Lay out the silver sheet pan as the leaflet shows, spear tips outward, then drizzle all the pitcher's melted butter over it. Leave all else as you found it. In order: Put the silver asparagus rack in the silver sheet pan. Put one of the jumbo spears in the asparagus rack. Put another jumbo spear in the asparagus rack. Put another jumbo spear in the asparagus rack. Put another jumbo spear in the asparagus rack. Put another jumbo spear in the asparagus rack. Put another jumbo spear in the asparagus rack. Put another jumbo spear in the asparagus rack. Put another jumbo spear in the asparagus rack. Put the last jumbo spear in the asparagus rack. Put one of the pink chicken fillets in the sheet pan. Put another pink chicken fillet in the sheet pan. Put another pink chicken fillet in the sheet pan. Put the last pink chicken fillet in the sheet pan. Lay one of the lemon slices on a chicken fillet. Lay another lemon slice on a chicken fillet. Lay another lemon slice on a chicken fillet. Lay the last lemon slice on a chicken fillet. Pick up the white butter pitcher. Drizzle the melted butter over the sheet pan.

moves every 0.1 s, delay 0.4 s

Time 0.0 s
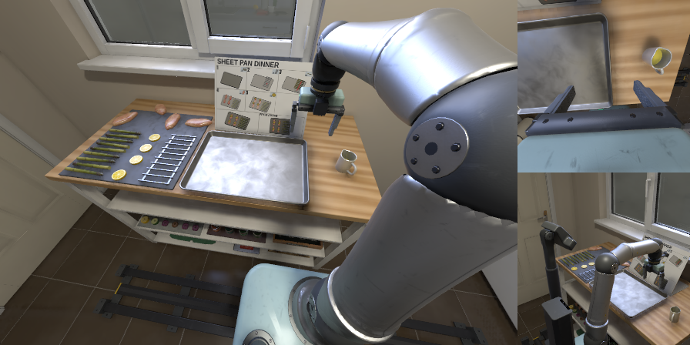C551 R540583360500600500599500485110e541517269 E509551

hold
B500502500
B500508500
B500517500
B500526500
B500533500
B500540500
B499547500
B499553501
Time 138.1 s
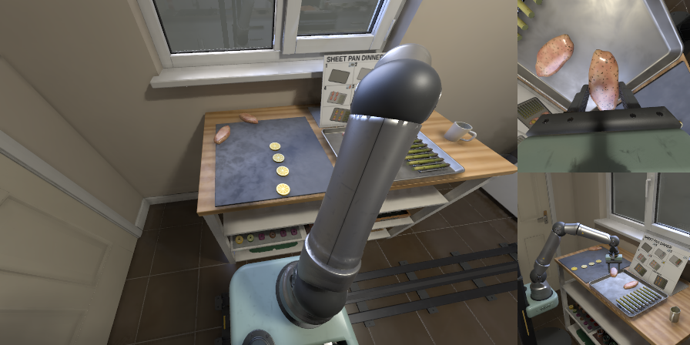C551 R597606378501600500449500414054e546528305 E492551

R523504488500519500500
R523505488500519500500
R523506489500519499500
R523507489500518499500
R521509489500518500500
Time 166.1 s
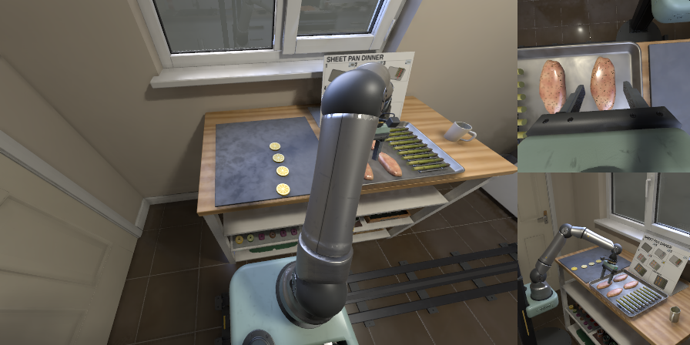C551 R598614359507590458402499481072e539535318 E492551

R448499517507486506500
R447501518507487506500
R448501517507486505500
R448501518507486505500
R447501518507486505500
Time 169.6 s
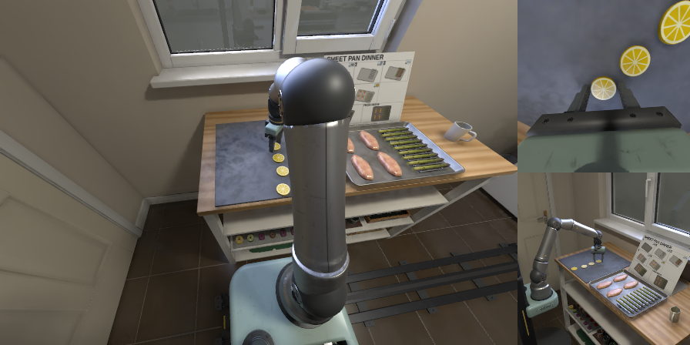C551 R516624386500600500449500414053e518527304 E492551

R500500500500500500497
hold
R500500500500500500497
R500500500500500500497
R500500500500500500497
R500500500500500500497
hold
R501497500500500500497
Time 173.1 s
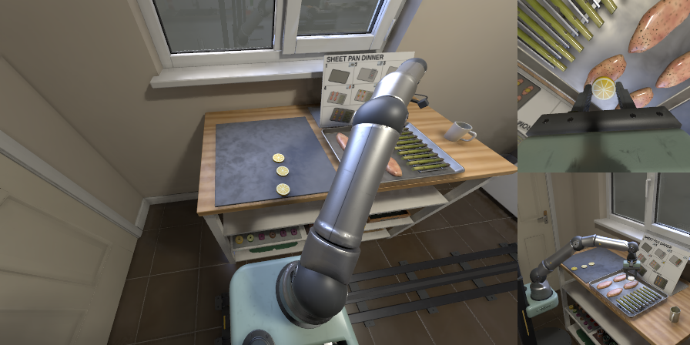C551 R622612398500600499449499414044e564552328 E492551

R500510500
R500518501
R500518501
R500512500
hold
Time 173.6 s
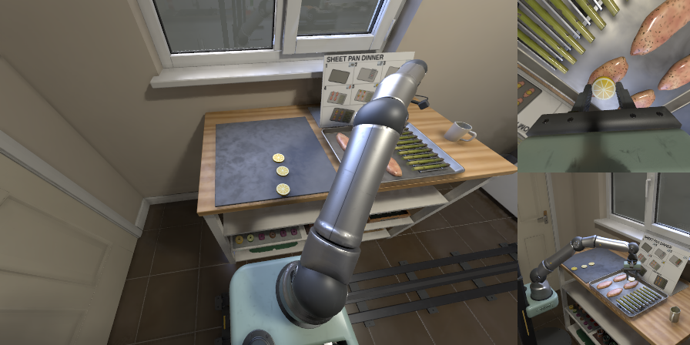C551 R622613398500600500449500414044e565552328 E492551

R499501500500500500518
hold
R500500500
hold
hold
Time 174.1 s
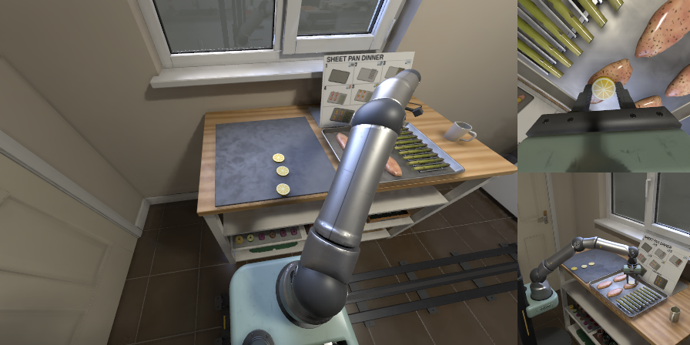C551 R622620398500600500449500414045e564553329 E492551

hold
R499483500
R495467499
R480465494
R465474490500500500504
R456483487
R452492486
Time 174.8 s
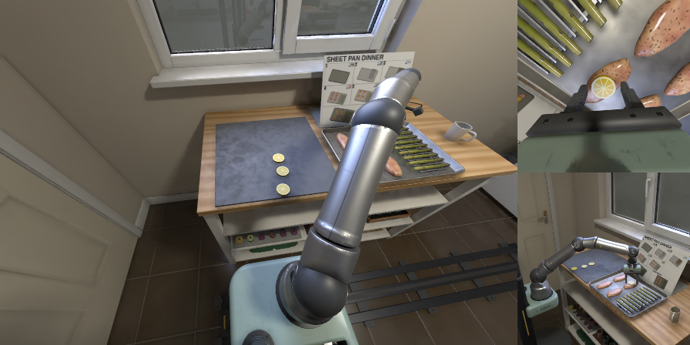C551 R622617398500600499449500414062e564553328 E492551

R450497486
R450499486
R451500486
R451500486
R451500486
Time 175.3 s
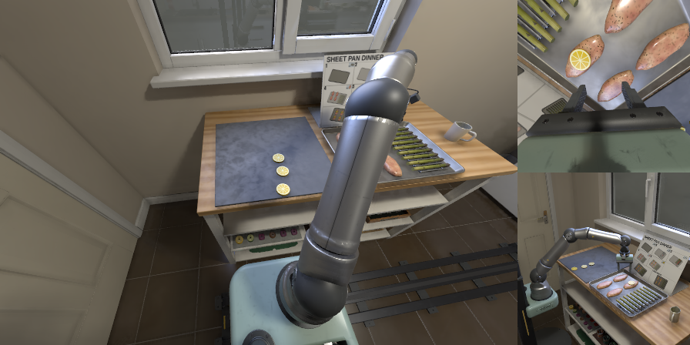C551 R603605392500600500449500414066e551538319 E492551

R450500486
R451500486
R451500486
R451500485
R450500485
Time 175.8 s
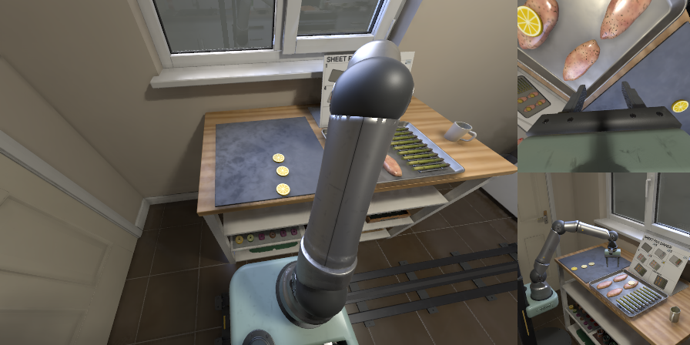C551 R576605385501600500449500414066e537527305 E492551

R451500486
R451502486
R451505486
R453508487
R460512489
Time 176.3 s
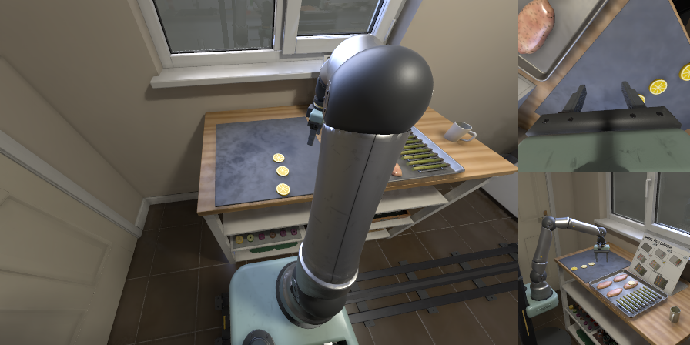C551 R549605377501600500449500414066e529521292 E492551

R470513492
R484508495
hold
R500500500
hold
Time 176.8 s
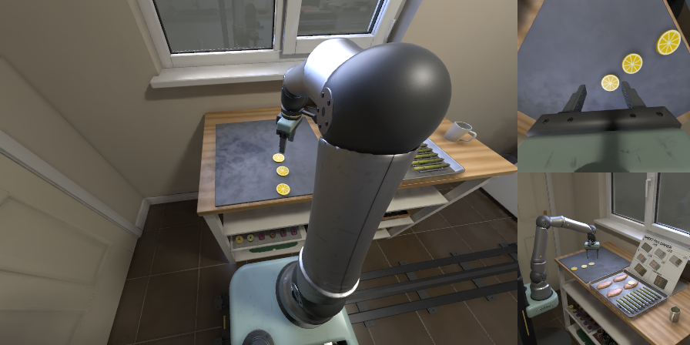C551 R523608369501600500449500414066e526518284 E492551

R500503500
R500513502
R500524504
R500526503
R500522501
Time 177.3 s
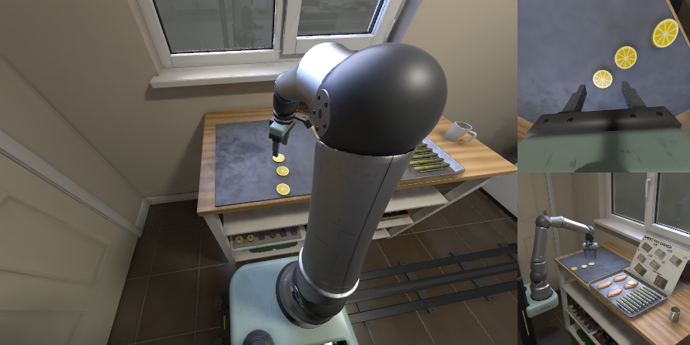C551 R519610368500600500449500414066e525519284 E492551

R500516500
R500511500
hold
hold
R500500500500500500497
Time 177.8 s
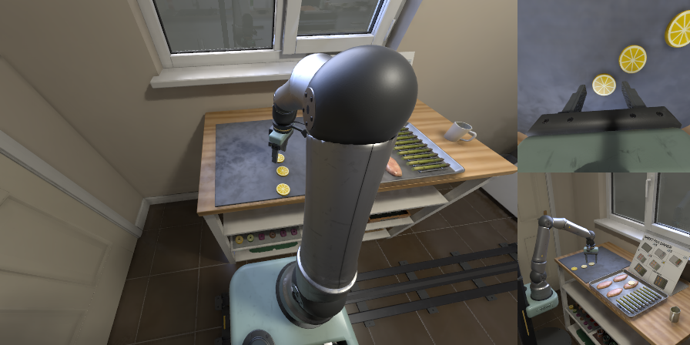C551 R519621369500600500449500414066e523520289 E492551

hold
R500500500500500500497
hold
R500500500500500500497
hold
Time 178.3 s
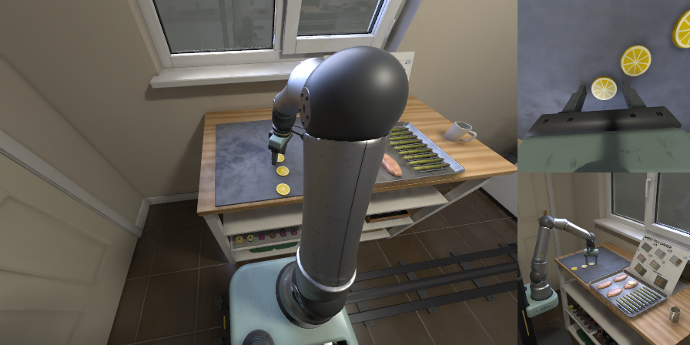C551 R519624369500600500449500414063e523521291 E492551

R500500500500500500497
hold
R500500500500500500497
hold
R500500500500500500497
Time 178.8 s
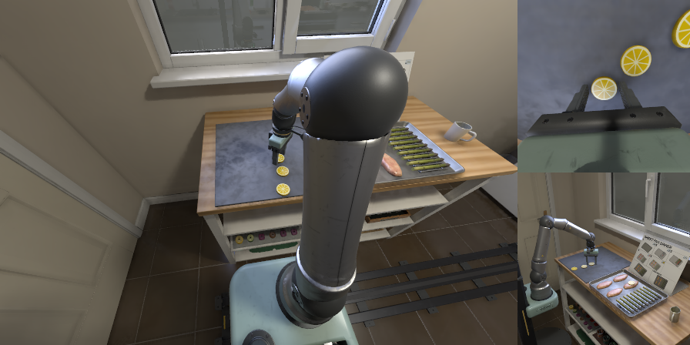C551 R519624369500600500449500414057e523521291 E492551

hold
R500500500500500500497
hold
R500500500500500500497
hold
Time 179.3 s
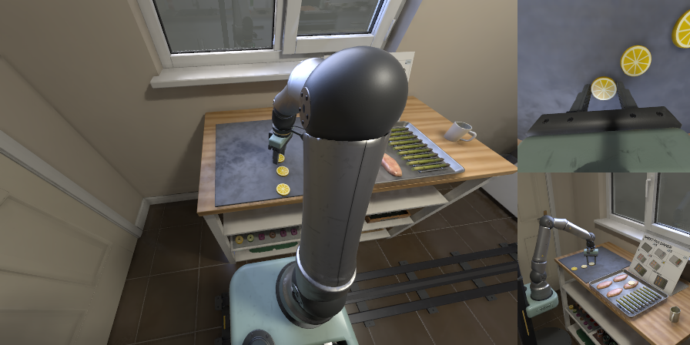C551 R519624369500600500449500414048e523521291 E492551

R500500500500500500497
hold
R500500500500500500497
hold
R500500500500500500497
R500497500
R501483500
R503469501
R515465505500500500497
R528468509
R539478512
R543488514
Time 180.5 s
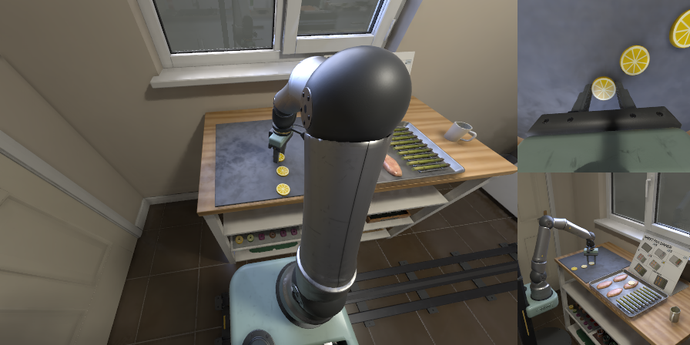C551 R519621369500600500449500414044e523520289 E492551

R546495515
R547498515
R547500515
R547501515
R547500515e515509521
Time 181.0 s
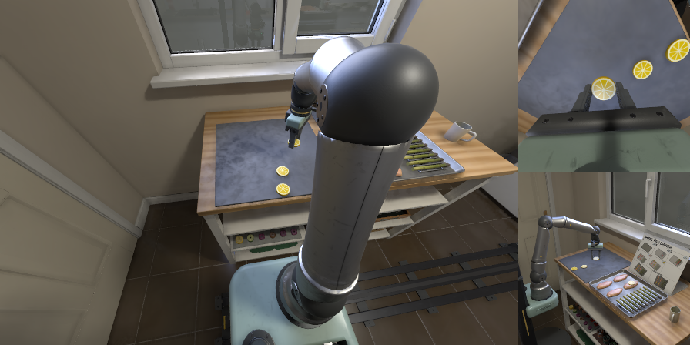C551 R535606374500600500449500414044e527520289 E492551

R547500515
R548501515
R547504515
R546507514
R544510514
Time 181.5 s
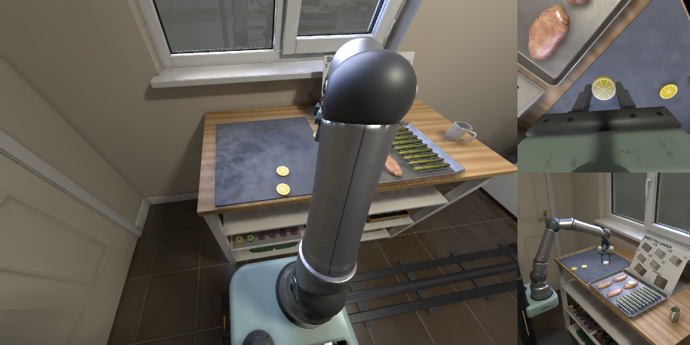C551 R561606383500600499449499414044e533524300 E492551

R537513512
R527514509
R514508505
R504503502
hold
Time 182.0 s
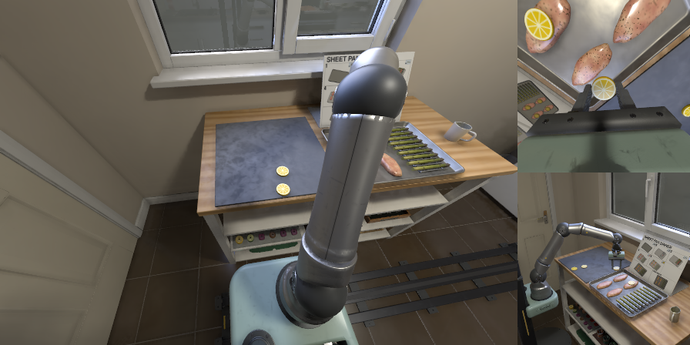C551 R587609391500600499449499414044e543533314 E492551

hold
R500509500
R500518500
R500518501
R500511500
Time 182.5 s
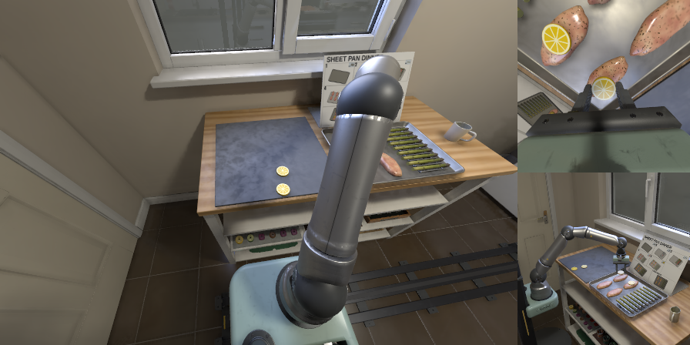C551 R594613393500600499449500414044e547537318 E492551

R500506500
R500502500500500500518
hold
hold
hold
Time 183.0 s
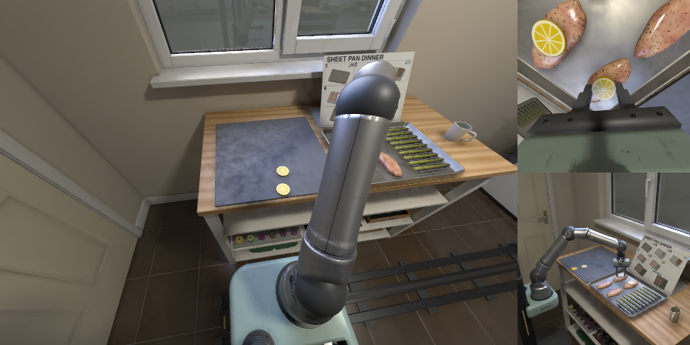C551 R594619393500600500449500414044e547538320 E492551

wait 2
R498483499
R495467497
R482466490
R469474483500500500504
R460483477
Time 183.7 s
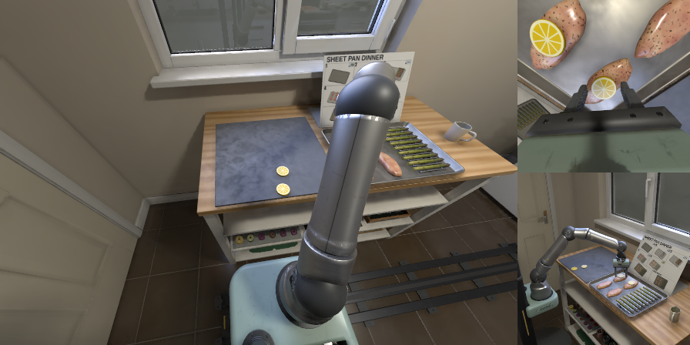C551 R594620394500600500449500414062e547538320 E492551

R458492474
R457498474
R456499474
R456500474
R456500474
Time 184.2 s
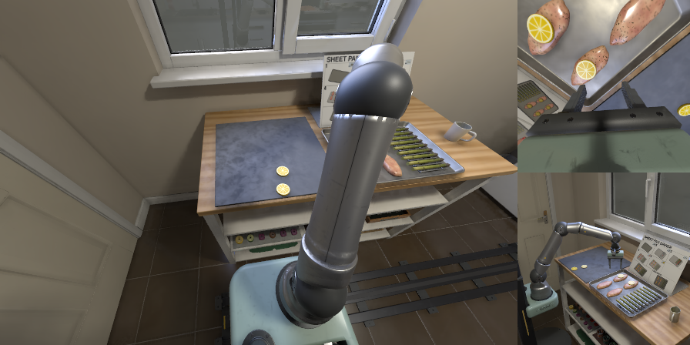C551 R582605386500600500449500414066e540529308 E492551

R456500474
R456500475
R456501475
R456502474
R457505474
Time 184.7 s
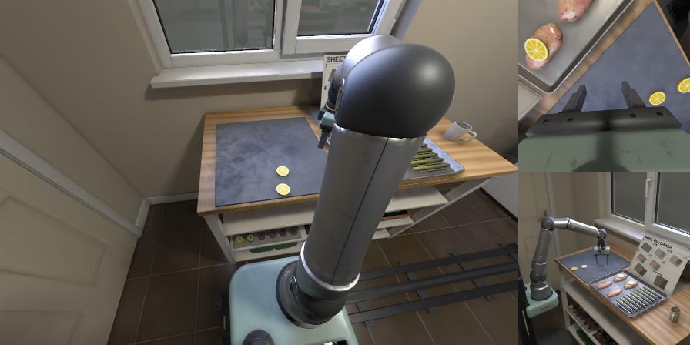C551 R558605372501600500449500414066e532520289 E492551

R459508475
R465512480
R474513485
R486508492
R496502497
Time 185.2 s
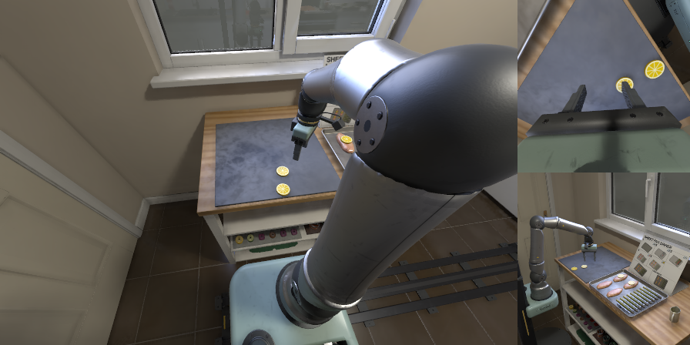C551 R533606358501600500449500414066e531516273 E492551

hold
hold
R499513502
R498525504
R499527503
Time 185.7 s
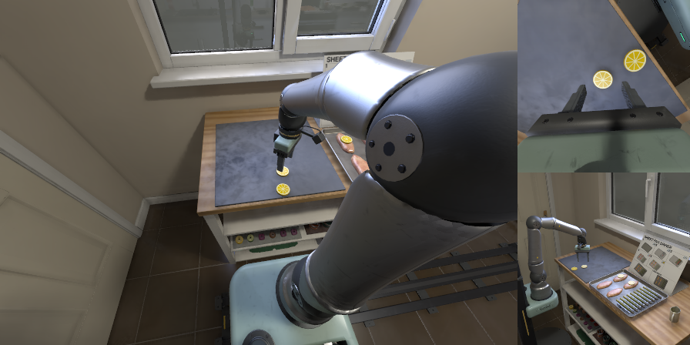C551 R522610351500600500449500414066e531515268 E492551

R500522500
R500516500
R500510500
R500504500
hold
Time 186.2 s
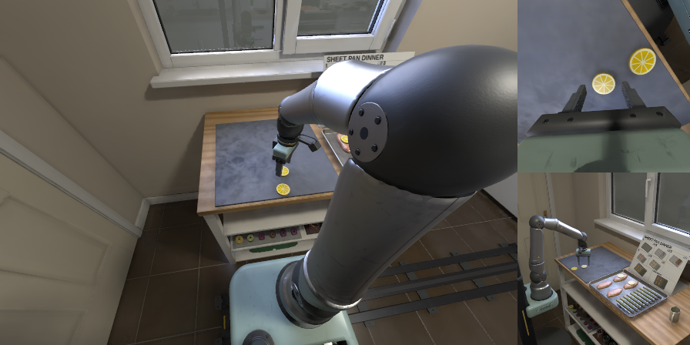C551 R521620352500600499449500414066e530516273 E492551

hold
R500500500500500500497
hold
R500500500500500500497
hold
R500500500500500500497
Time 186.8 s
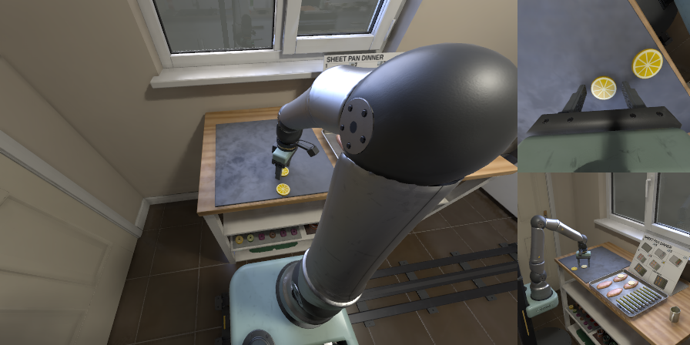C551 R521624352500600500449500414066e529516276 E492551

hold
R500500500500500500497
hold
R500500500500500500497
hold
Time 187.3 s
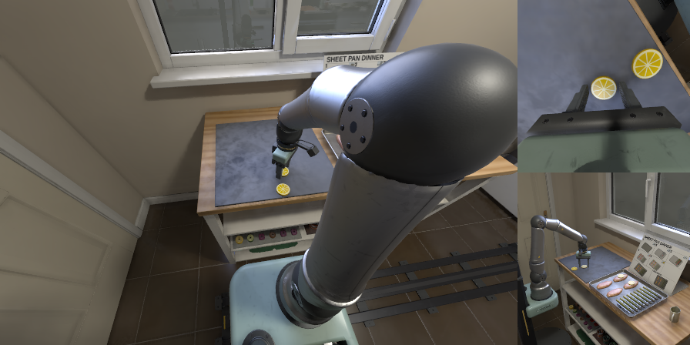C551 R521624352500600500449500414057e529516276 E492551

R500500500500500500497
hold
R500500500500500500497
hold
R500500500500500500497
